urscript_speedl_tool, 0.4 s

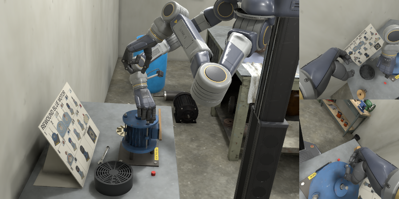R 29 694 1256, 0 100 1, 40 0 -91, 9, tips 17 30 106, 18 64 108, 6 43 74, -10 41 66, -22 39 60. L -20 427 1144, -2 100 -1, 98 2 -19, 26, tips 15 -27 124, 24 -67 125, 7 -67 125, -10 -40 66, -21 -39 59. Base. Camera 898, 2 43 90, 100 -5 0

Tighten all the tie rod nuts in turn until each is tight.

speedl(in_tool([0.000, -0.001, 0.009, 0.00, 0.00, 0.00]), a=5) # right
rq_move(230) # right
set_thumb([0.000, 0.000, 0.000]) # right
set_index([0.000, 0.000, 0.000]) # right
set_middle([0.000, 0.000, 0.000]) # right
set_ring([0.000, 0.000, 0.000]) # right
set_little([0.000, 0.000, 0.000]) # right
speedl(in_tool([0.000, 0.000, 0.000, 0.00, 0.00, 0.00]), a=5) # left
rq_move(185) # left
set_thumb([0.000, 0.000, 0.000]) # left
set_index([0.000, 0.000, 0.000]) # left
set_middle([0.000, 0.000, 0.000]) # left
set_ring([0.000, 0.000, 0.000]) # left
set_little([0.000, 0.000, 0.000]) # left
set_base([0.000, 0.000, 0.000])
